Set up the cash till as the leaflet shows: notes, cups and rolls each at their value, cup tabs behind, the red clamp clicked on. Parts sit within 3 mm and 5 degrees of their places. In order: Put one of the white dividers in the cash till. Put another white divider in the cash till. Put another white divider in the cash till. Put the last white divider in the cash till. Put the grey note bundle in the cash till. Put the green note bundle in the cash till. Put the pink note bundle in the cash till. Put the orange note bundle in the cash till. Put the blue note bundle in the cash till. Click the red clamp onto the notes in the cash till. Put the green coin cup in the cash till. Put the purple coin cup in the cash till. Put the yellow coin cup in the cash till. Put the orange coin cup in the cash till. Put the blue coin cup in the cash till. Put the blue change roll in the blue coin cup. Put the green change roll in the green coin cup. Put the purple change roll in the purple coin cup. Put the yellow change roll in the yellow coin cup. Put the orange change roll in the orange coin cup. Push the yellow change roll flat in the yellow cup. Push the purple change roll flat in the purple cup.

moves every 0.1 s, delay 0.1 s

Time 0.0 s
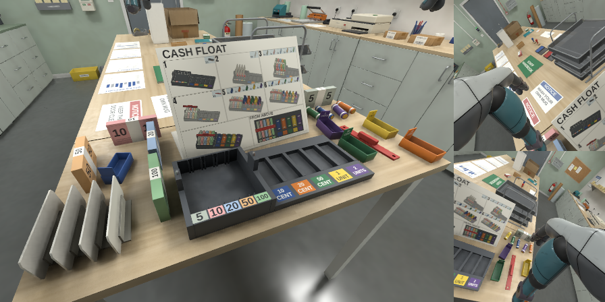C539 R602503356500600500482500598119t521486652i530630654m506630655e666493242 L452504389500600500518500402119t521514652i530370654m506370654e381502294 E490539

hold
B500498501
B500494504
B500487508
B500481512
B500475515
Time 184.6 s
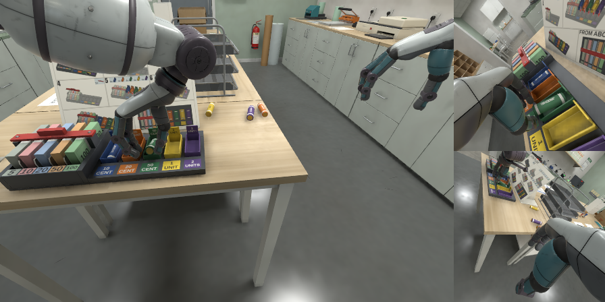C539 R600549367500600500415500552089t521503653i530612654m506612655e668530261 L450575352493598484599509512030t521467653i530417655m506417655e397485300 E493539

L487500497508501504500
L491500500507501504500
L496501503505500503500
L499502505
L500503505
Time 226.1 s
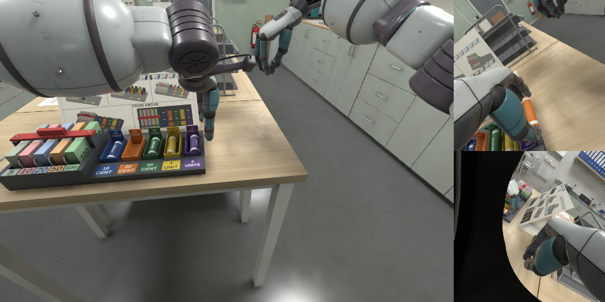C539 R536549424500600499401500488000t521552653i530567655m506567654e595522331 L490572373499600499513499401075t522489653i530394655m506394654e383513303 E493539

L523523499
L515516499500501500500
L507506499
hold
hold
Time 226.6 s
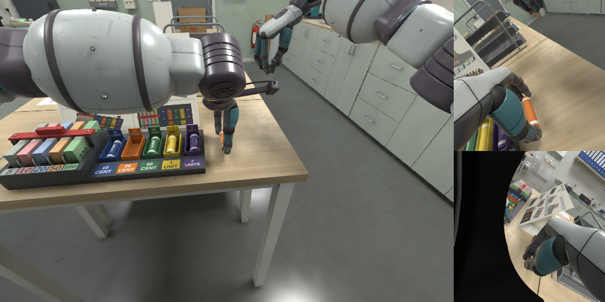C539 R536548424500600499401500488000t521552653i530567655m506567654e595522331 L499581372499600499512499401075t522489653i530394655m506394654e393518309 E493539

hold
L500504501
L500509502501500500500t500481498i500512499
L500511501
L500509500
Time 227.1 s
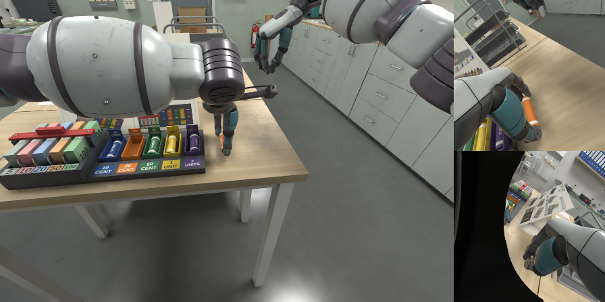C539 R536548424500600499401500488000t521552653i530567655m506567654e595522331 L499583373499600500512500401075t521489653i530395655m506394654e392519310 E493539

L500505500
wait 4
L500500500t500490500i500506500m500504500
L500501500t501500500i500501500m500501500
L500500500t500501500i500499500m500499500
hold
L500499500t499500500i500499500m500499500
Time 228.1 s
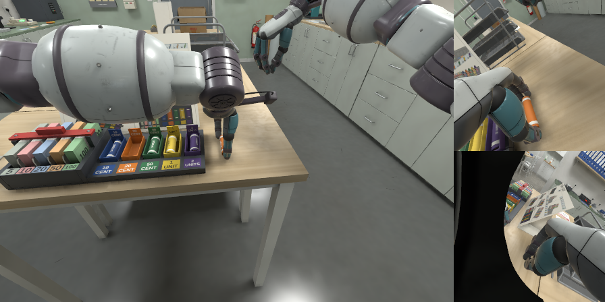C539 R536548424500600499401500488000t521552653i530567655m506567654e595522331 L499585373499600500512500401078t521492653i530393655m506393655e392521310 E493539

Lt500501500i500499500m500499500
L500497500t500505500i500495500m500495500
L500495500t500506500i500494500m500494500
L500491500t500504500i500497500m500496500e502491499
L500486500m500499500
L500482500t501500500
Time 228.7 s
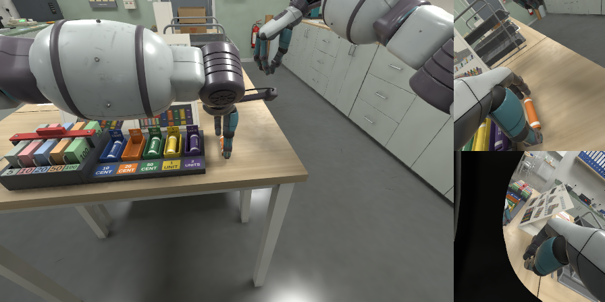C539 R536549424500600499401500488000t521552653i530567655m506567654e595523331 L499583373499600500512501401089t521497653i530388655m505387655e393520310 E493539

L500485499
L500490500t500499500
hold
hold
hold
L500498500500505500500t500496500i500504500m500503500
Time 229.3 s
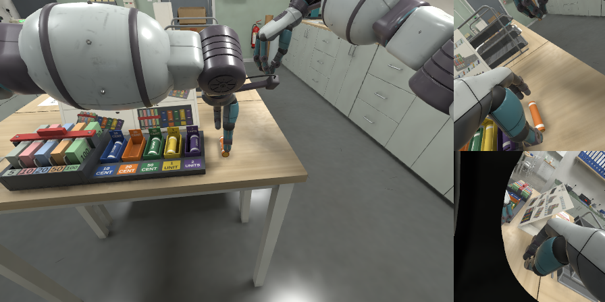C539 R536549424500600499401500488000t521552653i530567655m506567654e595523331 L499578373499600500512500401089t521497653i530388655m505387655e392517309 E493539

L500496499500512500500t500492500i500507500m500507500
L500493497501521500500t500490500i500510500m500510500e482499489
L500492495501529499500t500489500i500510500m500511500e476502485
L499494494500535499500t500489500i500511500m500511500e473510484
L499498494500538499500t500490500i500511500m500511500e473513484
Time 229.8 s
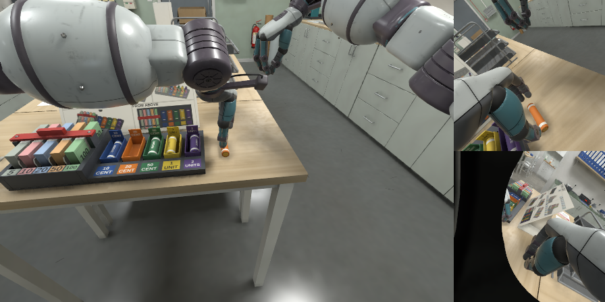C539 R536549424500600499401500488000t521552653i530567655m506567654e595523331 L499576372499600501482501402068t521486653i530399655m505398655e386517305 E493539

L499503494501539498500t500491500i500511500m500511500e479516487
L500503495501539498500t500491500i500505500m500506500
L500506494500538498500t500492500i500505500m500505500
L500508495499537498500t500498500i500504500m500504500
L500509496499535498500t500497500
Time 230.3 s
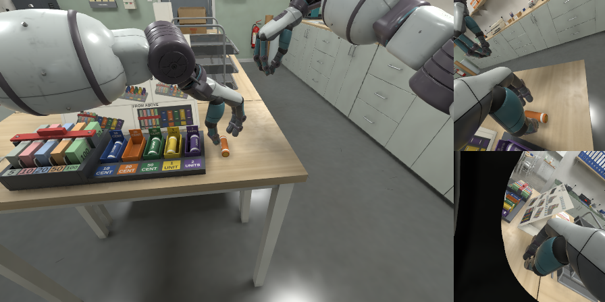C539 R536549424500600499401500488000t521552653i530567655m506567654e595523331 L499576369500600503422502437040t521472653i530412655m506411655e376525300 E493539

L500510496499533498500i500502499m500502499e505526506
L500509497499527498500t500501500i500501500m500501500e506520506
L500506498499519499500t500500499
L500503498499510500500t500494499i500503500m500502500
Lt500499500i500499500m501500500
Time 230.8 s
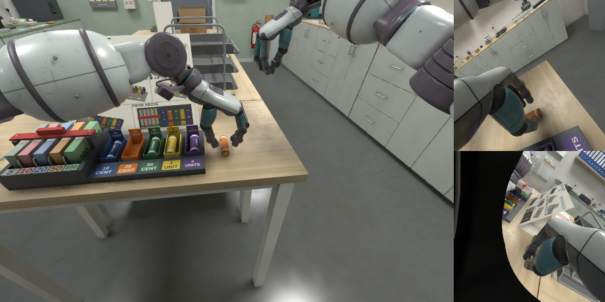C539 R536549424500600499401500488000t521552653i530567655m506567654e595522331 L499580366504600501401504485035t521470653i530415654m506415655e378536302 E493539

L501501500500501500500i500499500m500499500
Lm500499500
hold
hold
L499504500
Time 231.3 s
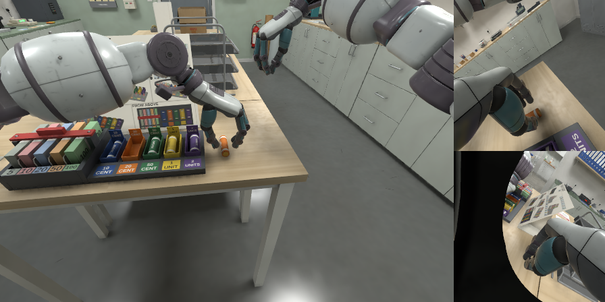C539 R536549424500600499401500488000t521552653i530567655m506567654e595522331 L500581366504600501401504489034t521469653i530415654m506415654e379537303 E493539

L499510500
L499513500
L500513500
L500509500
hold
